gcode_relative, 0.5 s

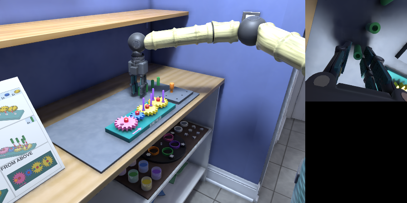R 910 -260 44, 0 0 -100, -96 -27 0, 32. Base. Camera 215 474 491, 57 -69 -45, -77 -64 0

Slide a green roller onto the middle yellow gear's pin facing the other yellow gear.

G91 G1 X2.4 Y-7.5 Z-1.6
